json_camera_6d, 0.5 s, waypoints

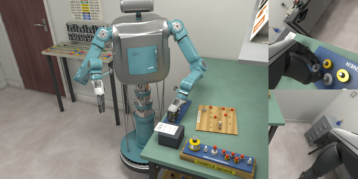R -175 82 1412, 7 87 49, 12 49 -87, 96, tips 15 -12 123, 21 106 124, 4 106 125. L 235 180 1532, 8 87 49, 72 -39 57, 22, tips 15 -27 125, 24 -66 125, 6 -63 125. Base. Camera 1778, -7 -87 -49
{"right": {"position": [-0.175, 0.082, 1.412], "rotation": [0.991, -0.120, 0.065, 0.116, 0.485, -0.867], "gripper": 0.096, "thumb": [0.015, -0.012, 0.123], "index": [0.021, 0.106, 0.124], "middle": [0.004, 0.106, 0.125]}, "left": {"position": [0.235, 0.180, 1.532], "rotation": [-0.688, -0.311, 0.655, 0.722, -0.387, 0.574], "gripper": 0.022, "thumb": [0.015, -0.027, 0.125], "index": [0.024, -0.066, 0.125], "middle": [0.006, -0.063, 0.125]}, "base": [0.000, 0.000, 0.000]}

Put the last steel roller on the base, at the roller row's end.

{"right": {"position": [-0.175, 0.083, 1.412], "rotation": [0.991, -0.120, 0.065, 0.116, 0.485, -0.867], "gripper": 0.096, "thumb": [0.015, -0.012, 0.123], "index": [0.021, 0.106, 0.124], "middle": [0.004, 0.106, 0.125]}, "left": {"position": [0.256, 0.142, 1.512], "rotation": [-0.736, -0.290, 0.611, 0.672, -0.412, 0.615], "gripper": 0.019, "thumb": [0.015, -0.029, 0.125], "index": [0.024, -0.063, 0.125], "middle": [0.006, -0.064, 0.126]}, "base": [0.000, 0.000, 0.000]}
